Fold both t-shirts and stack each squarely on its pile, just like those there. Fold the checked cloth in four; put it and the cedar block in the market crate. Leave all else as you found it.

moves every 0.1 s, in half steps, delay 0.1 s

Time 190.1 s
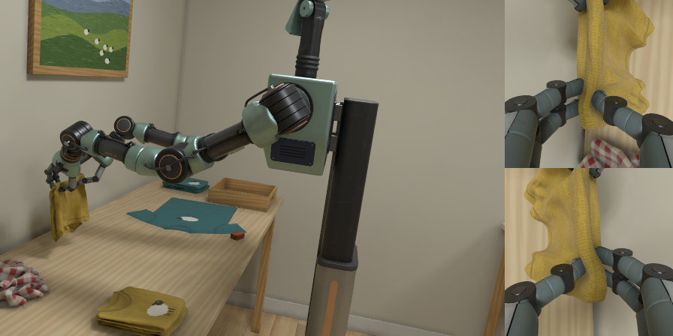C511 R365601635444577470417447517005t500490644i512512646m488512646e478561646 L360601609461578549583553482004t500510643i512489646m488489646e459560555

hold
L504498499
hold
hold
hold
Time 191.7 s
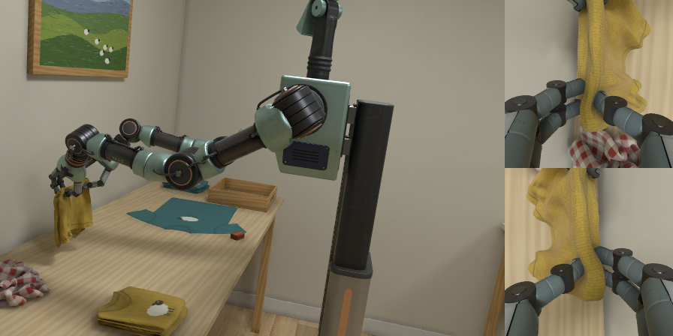C511 R375601622445577470417447517005t500490644i512512646m488512646e487562633 L370601595461578549583552482004t500510643i512489646m488489646e469561541

B452545501
B450548500
B448550500
B447550501
B448549501
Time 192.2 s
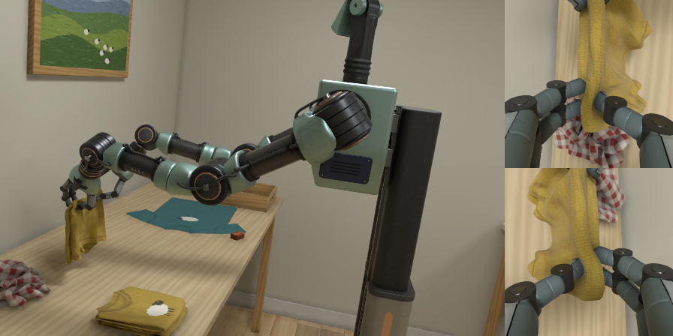C511 R397601590445577470417447517005t500490644i512512646m488512646e511561598 L392601564461578549583553482004t500510643i512489646m488489646e493560507

B450548501
B453546501
B456542501
B460538501
B464533500
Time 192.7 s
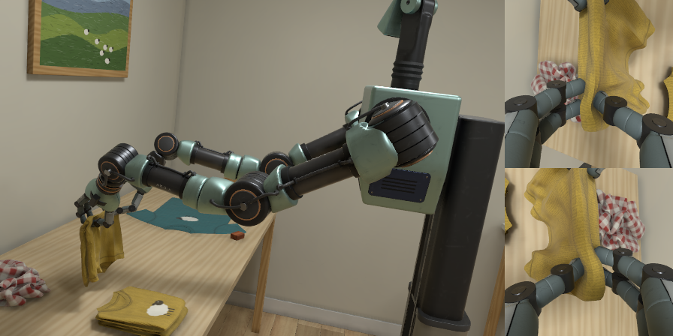C511 R415601564445577470417447517005t500490644i512512646m488512646e527561576 L410601537461578549583553483004t500510643i512489646m488489646e508560484

B471527500
B477521500
B485514501
B492508501
hold
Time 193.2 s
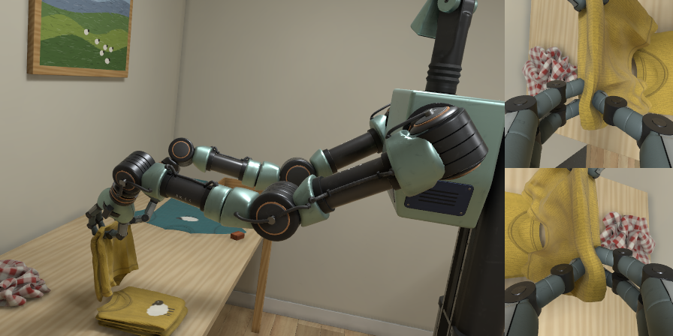C511 R427601547445577470417447516005t500490644i512512646m488512646e538561559 L422601520461578549583553483004t500510643i512489646m488489646e520560468

hold
hold
hold
hold
hold
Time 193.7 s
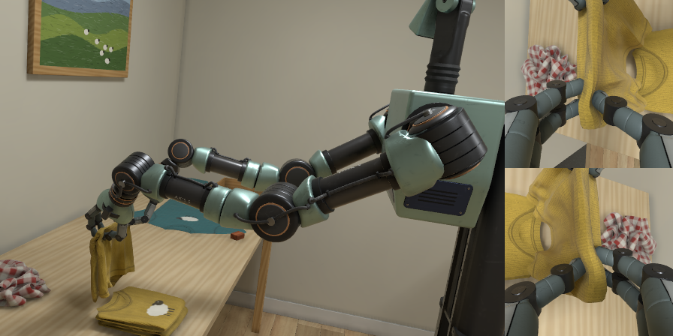C511 R426601548445577469417447517005t500490644i512512646m488512646e538561559 L421601521461578549583553483004t500510643i512489646m488489646e521560468

hold
hold
hold
hold
hold
